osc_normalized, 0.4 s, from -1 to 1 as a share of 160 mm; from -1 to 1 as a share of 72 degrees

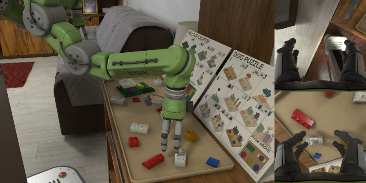R 319 -566 64, -1 1 -100, 72 69 0, 76, tips 18 -46 147, 18 46 147, -18 46 147, -18 -46 147. L 392 320 190, 0 0 -100, 0 -100 0, 126, tips 18 74 147, 18 -74 147, -18 -74 147, -18 74 147. Base. Camera -147 -1058 523, 52 75 -41, 83 -56 0

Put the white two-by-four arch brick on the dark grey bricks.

[-0.037, -0.129, -0.092, 0.002, 0.001, 0.009, -0.21, 0.000, 0.000, 0.000, 0.000, 0.000, 0.000, 0.000, 0.000, 0.000, 0.000, 0.000, 0.000, 0.000, -0.003, 0.001, 0.000, 0.000, 0.000, -1.00, 0.000, 0.000, 0.000, 0.000, 0.000, 0.000, 0.000, 0.000, 0.000, 0.000, 0.000, 0.000, 0.000, 0.000, 0.000]
